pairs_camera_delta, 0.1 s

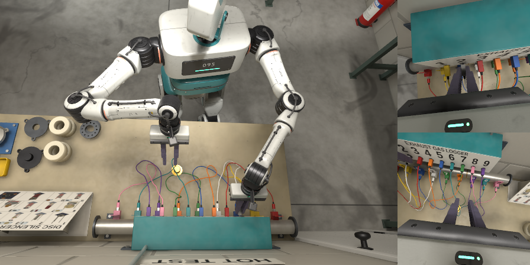R -108 108 908, -8 71 70, -100 -2 -9, 29. L 166 312 970, -8 69 72, -100 -3 -8, 13. Base. Camera 1214, 9 -32 -94

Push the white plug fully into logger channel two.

R: position x=+0 y=+1 z=+0 | L: position x=+0 y=+9 z=-3 rotation rx=-0.5 ry=-0.1 rz=+0.1 grip=-12 | base forward=+0 left=+0 turn_left=+0.0
